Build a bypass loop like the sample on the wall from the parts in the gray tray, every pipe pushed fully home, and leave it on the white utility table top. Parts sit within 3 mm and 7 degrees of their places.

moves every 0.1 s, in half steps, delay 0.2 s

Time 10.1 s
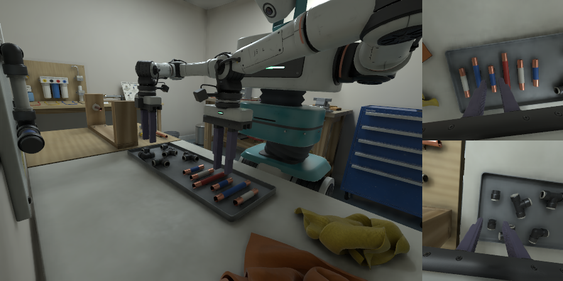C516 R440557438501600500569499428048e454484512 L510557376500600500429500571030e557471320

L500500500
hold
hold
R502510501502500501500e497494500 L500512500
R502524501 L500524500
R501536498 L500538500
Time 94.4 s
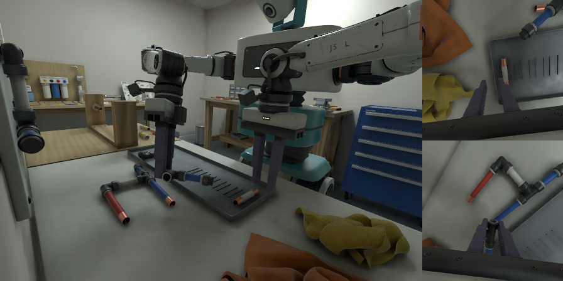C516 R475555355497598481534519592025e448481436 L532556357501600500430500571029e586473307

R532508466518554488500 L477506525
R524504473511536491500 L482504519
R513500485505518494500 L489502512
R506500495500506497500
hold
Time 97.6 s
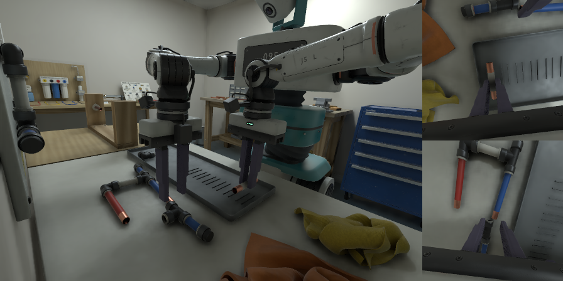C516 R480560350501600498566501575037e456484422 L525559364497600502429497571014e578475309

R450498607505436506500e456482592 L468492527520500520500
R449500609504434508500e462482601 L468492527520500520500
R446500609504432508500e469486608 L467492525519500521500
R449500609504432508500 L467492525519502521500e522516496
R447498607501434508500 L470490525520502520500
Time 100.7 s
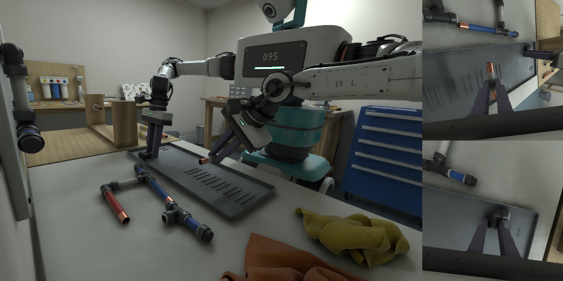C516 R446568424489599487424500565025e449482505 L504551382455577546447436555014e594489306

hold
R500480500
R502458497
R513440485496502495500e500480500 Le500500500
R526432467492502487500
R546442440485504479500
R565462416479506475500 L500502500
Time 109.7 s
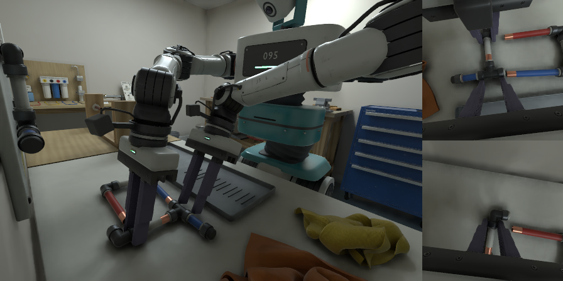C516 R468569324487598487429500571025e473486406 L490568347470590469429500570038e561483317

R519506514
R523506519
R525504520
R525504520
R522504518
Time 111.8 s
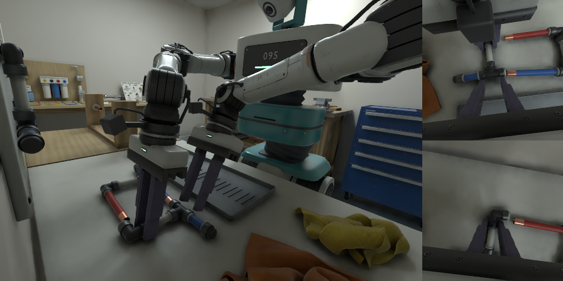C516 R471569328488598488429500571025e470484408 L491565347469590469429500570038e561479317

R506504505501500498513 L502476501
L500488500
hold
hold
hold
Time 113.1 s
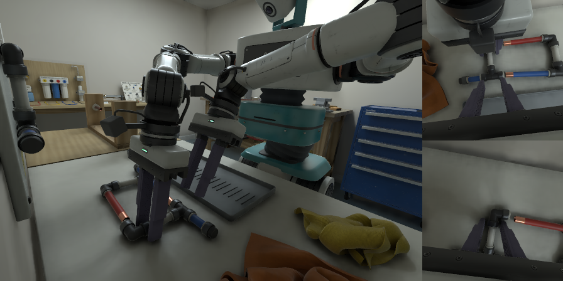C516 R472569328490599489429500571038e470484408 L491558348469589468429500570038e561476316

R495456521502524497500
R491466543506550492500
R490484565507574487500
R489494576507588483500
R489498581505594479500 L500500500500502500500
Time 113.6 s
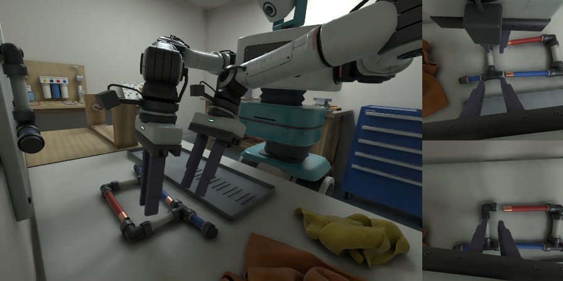C516 R471560336491599494452501588026e466478411 L491558348469590468428500570038e562476316

R487502579502598480500 L498500499501508498500
R488502578500598480500e444488581 L498502499502516497497
R489500573494594481500e446486592 L498504496507540490500
R489500566493588483500 L500504493512562484500e545482478
R492500549494566488500 L501504488510574480500
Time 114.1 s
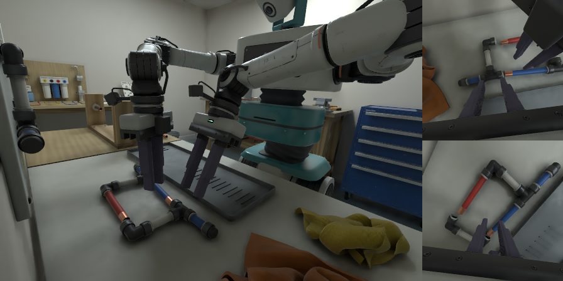C516 R468560359508600495548501588026e449475435 L491559347468592476441501581036e565476314

R494500533496542492500 L502504487506580477500e524486490
R495500516498524496500 L503506485505582476500e507494497
R498500506500510497500 L502504484500584476500
L505504484496586475500
L507504480490588476500
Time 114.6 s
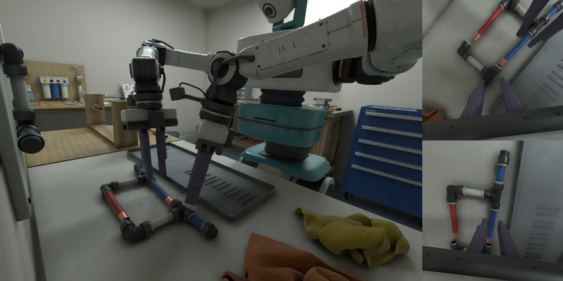C516 R466560368511598487577500563026e444474448 L491560343482598502513500599035e570473312

L505504479490580480500
L503504482491558486500
L501502488493536493500e479494512
L501500496497516498500
hold
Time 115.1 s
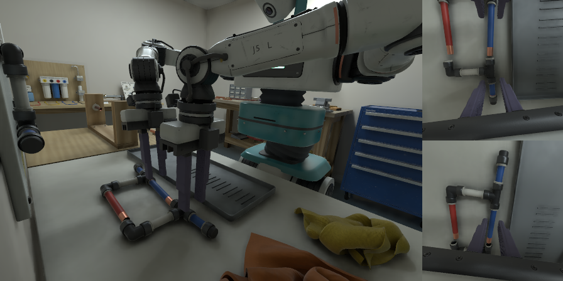C516 R466560368512598487577499563026e444475448 L493561339499600501569500573035e562474316

hold
hold
R497510500 L498508499498500499500
R497520500499500502500 L498518499498502499500
R499532502 L497532500
R499536502 L497538500
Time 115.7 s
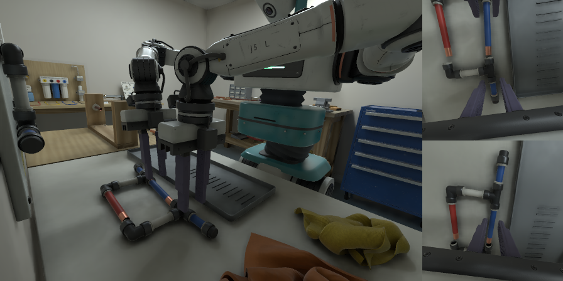C516 R466561368511598487577500563026e444476448 L492562339500600500570500572035e561475317

R497530500 L498532499
R500522500 L500520500
L500508500
R500502500
hold
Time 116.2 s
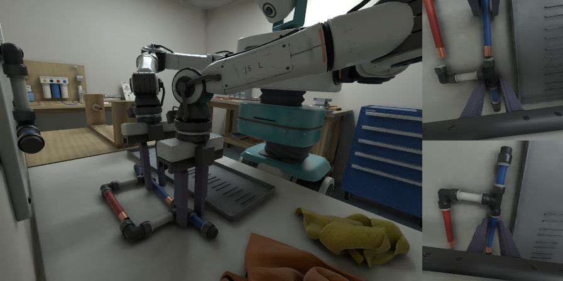C516 R466569368511598487577500563026e444479447 L492569339500600500570500571035e560479317

R500500500500500500474 L500500500500500500465
hold
hold
hold
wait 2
L500500500500502500500
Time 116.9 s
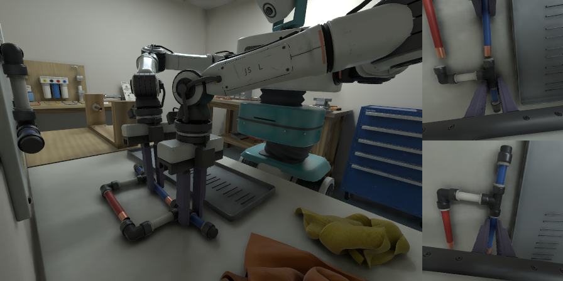C516 R466569368511598486577500563015e444479447 L492569339500600499570500571025e560479317

L498500499
R500498500498500499500 L498500499500504500500
R501498498497500498500 L497500500500506500500
R501498498497500498500 L497500500
R501498498497500498500 L497500500500504500500
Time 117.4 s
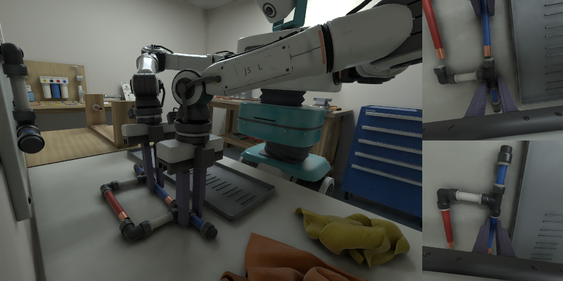C516 R466569368511598486577500563014e444479447 L492569338500600499572500569025e560479317

L498500499
hold
hold
hold
L498500499
R501500498 L497502500
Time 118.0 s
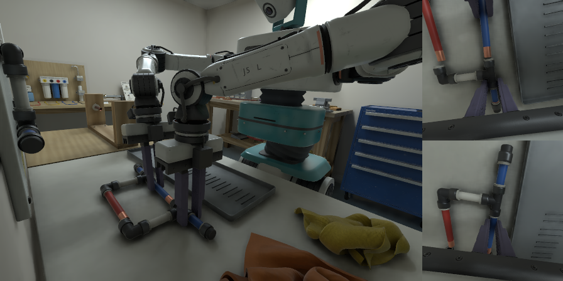C516 R466569368512598484577500563014e443480448 L491569338500600500574500568025e560479317

R502500497 L496502502
R504500495 L495502506502498501500
R505500494 L496504509502496501500
R505500494 L497504510500494500500
R506500495
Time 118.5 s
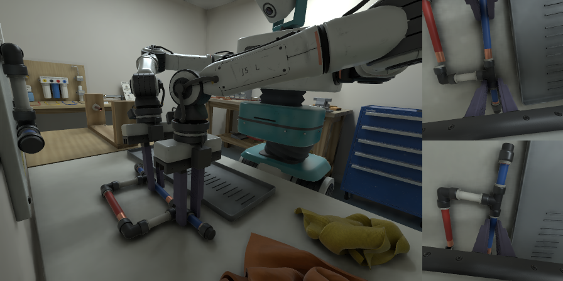C516 R466569367512598484577500563014e443480448 L491569339500600500573500569025e559480318

L496502509502498501500
hold
hold
R507500493
L495502511
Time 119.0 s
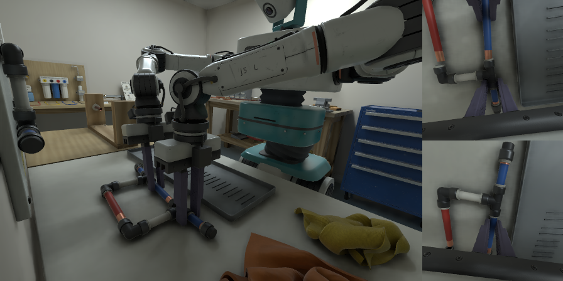C516 R466569367512598484578501563014e443480448 L491569339500600499571501571025e559479318

R507500493
R509500491 L492502511
hold
hold
R506500495 L494502508
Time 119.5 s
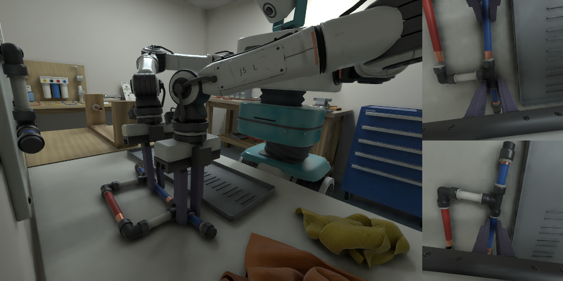C516 R467569367512598485578500563014e444480447 L491569339501600498571501571025e559480318

R505500496 L497502508
R504500498 L499502504
R501500498498498499515 L500502503503500502515
hold
hold
hold
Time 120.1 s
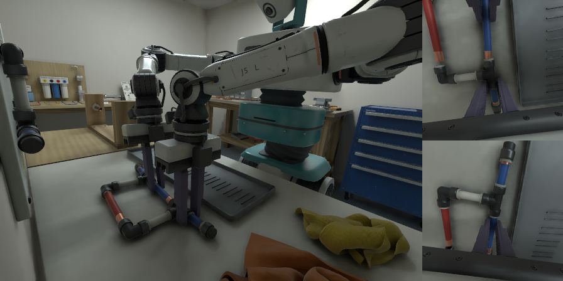C516 R467569367512598484577501563014e444480447 L491569339500600499571501571025e559480318

R500500503
R499500502
L501500498
R500500500
hold
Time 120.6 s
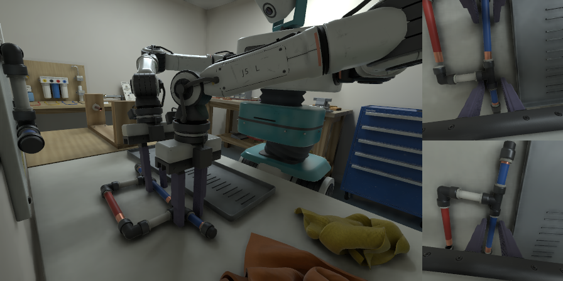C516 R467569366513598484577501564029e444480447 L491570340500600500571500571040e560480318

hold
R500490500 L500490500
R498478499500500500497 L498478499500500500495e496482502
R490466493498500499500 L486464495500502503500
R477460484498498496500 L470460491503502507500
R456470466495496494500 L441468479508500513500
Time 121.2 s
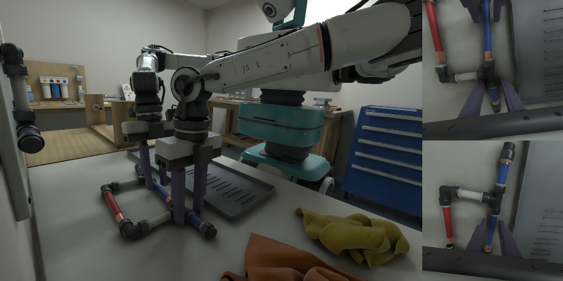C516 R466565366513598484577501564029e443478448 L490566339499600500571500571040e560477318

R440484449491496491500 L415482471510500520500
R429496444490494490500 L403492467512502524500
R429500444489494492500 L403494467512502524500
R446502459492496494500 L426496473509500519500
R466500473495498496500 L452498485503500512500
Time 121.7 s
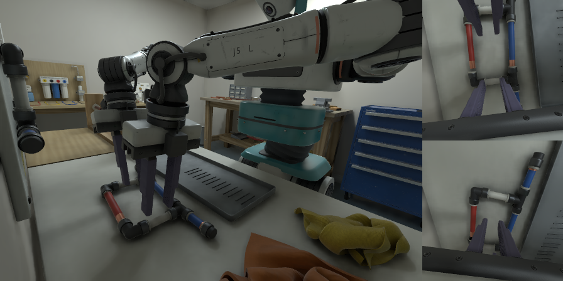C516 R451560355521595478574499567026e445482442 L470560333484598509571505570035e554482321

R483500485 L476500492503500507500
hold
R500500500499500502500 L498500499499500502500
L500500500
Le501494498
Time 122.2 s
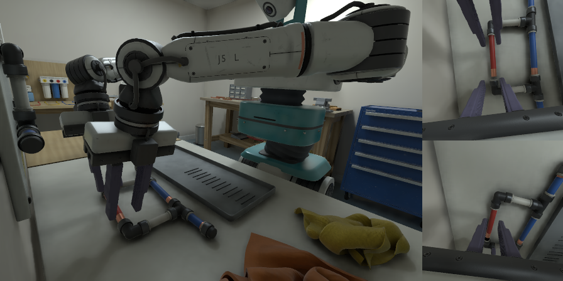C516 R445560349524594475573499568026e447484438 L461559330476596513571508570035e552484324

hold
hold
hold
hold
R496510502500504500500 L500510500
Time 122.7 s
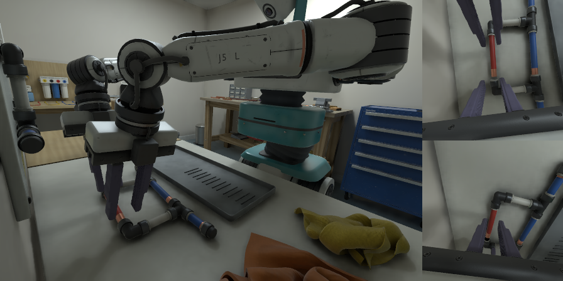C516 R445560349523594475573500568026e447485439 L461559330476596513571509570035e552484323

R495520504500506500500 L500520500500502500500
R495530504500506500500 L499532502
R495538504500506500500 L499536502500502500500
R496534502500504500500 L499532502
R498522499 L498520499
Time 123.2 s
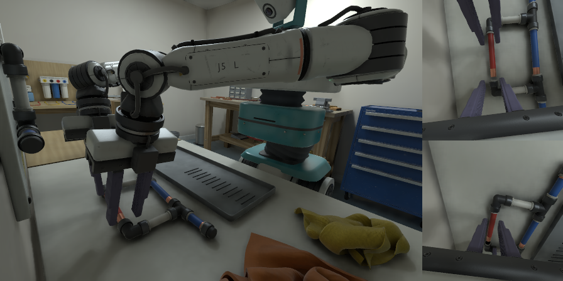C516 R444565350522594474576500565026e447488439 L461565330476596513572508569035e551487324

R501510498 L500510500
hold
hold
R500500500500500500474 L500500500500500500465
R500500500
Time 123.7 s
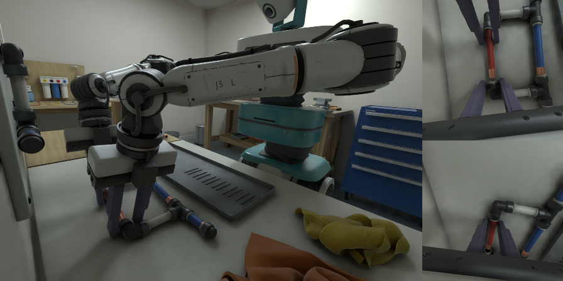C516 R444569350522594474577500564026e447489439 L461569330476596513572508569035e551489325

hold
hold
hold
hold
hold
hold
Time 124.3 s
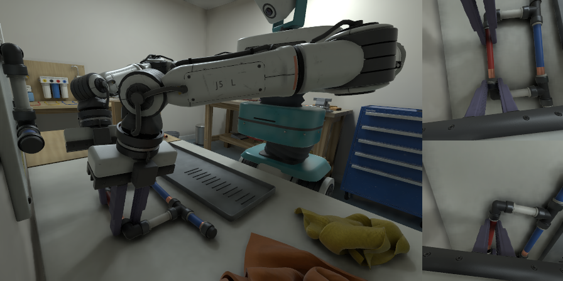C516 R444569350522594474577500564014e447489439 L461569330476596513572508569025e551489325

R500498500498502499500 L500500500500502500500
R500498500497502498500 L499498502
R500496500 L498498503500502500500
R502498501498500499500 L498498503
R502498501498500499500 L499500502500502500500
L499500502
hold
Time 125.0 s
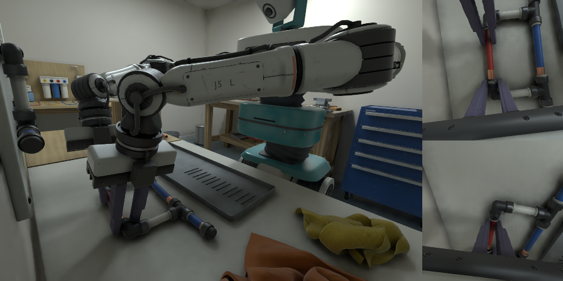C516 R444568350523593472577500564014e446489440 L461568330476596514573508568025e550489325

hold
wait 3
R501498498 L499498502
R502498497 L496498505500502500500
R504498495 L493500510500506500500
R505498494 L492500511500508500500
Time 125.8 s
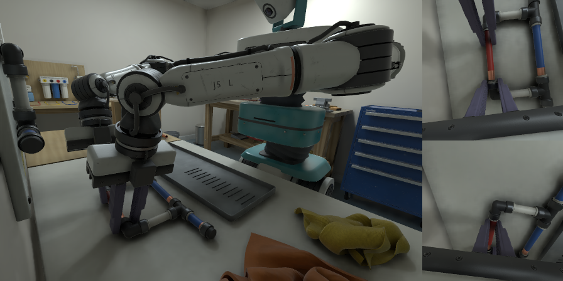C516 R444568350523593472577500564014e446489440 L460568331477596514574508567025e550489326

R505498494 L493498510500508500500
R504498495 L495500506
L498500503500502500500
hold
hold
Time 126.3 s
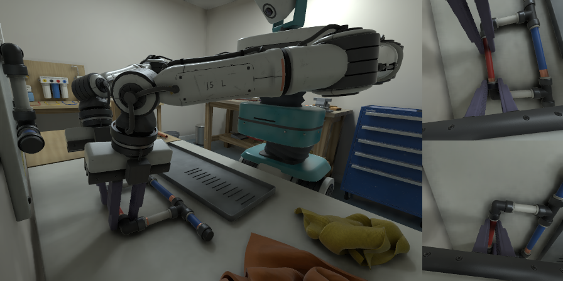C516 R445568349524593472577500564014e447489439 L458568333478596515578508563025e547490328

R501500498 L499500502
R502500497 L498500503
R504500495 L495500506
R504498495 L494498508
R502498497 L494498508
R502498497
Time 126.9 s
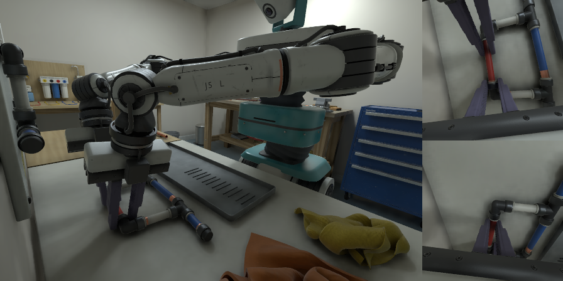C516 R446568348523593472577500564014e447490439 L458569333478596515578508562025e547490329

L496498505
hold
hold
R504500495 L495498506
L494498508
hold
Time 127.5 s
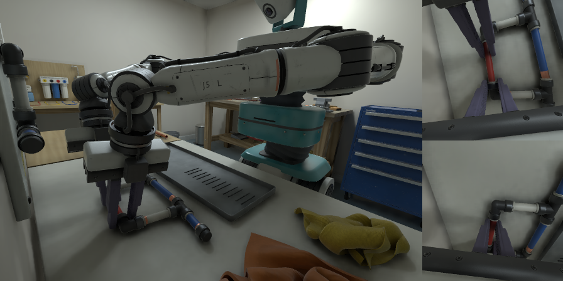C516 R446568348523593472577500564014e447490438 L457569334478596514578508562025e546490329

R506500495 L493498510
hold
hold
R506500495 L497498508e504492498
R504498498 L498498506
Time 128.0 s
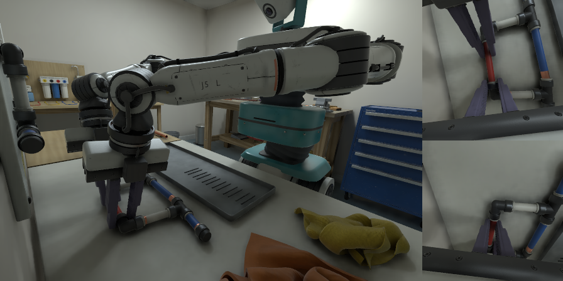C516 R445568348523593472577500564014e447490438 L457569334478597514578508562025e546490330

R503498500 L499498504
R500498500498500499515 L502498501502500501515
hold
R500500500
hold
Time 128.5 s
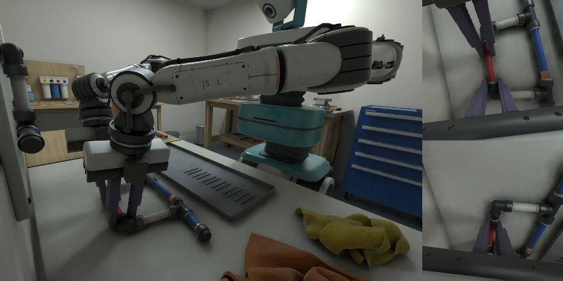C516 R446568348524593472577500564014e447489439 L457568334478596515578509562025e546489329

L500500500
hold
hold
hold
R500490500 L500490500
R500478500 L503478500500500500497
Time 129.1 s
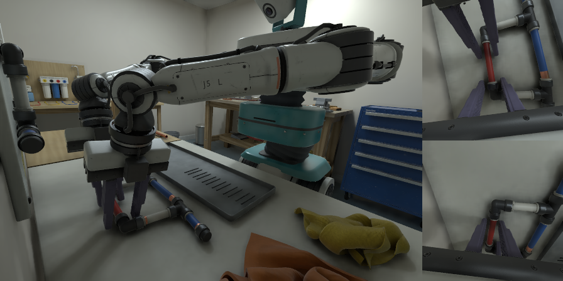C516 R446568348524593471577500564029e447490439 L457568334477596515578508562040e546489329

R500464500e496474505 L514466495498500499500
R500460500 L531462491498500496500
R500470500 L560470482494502491500
R500484500 L586486476492502487500
R499494502e499498502 L603496471492502484500e563470454
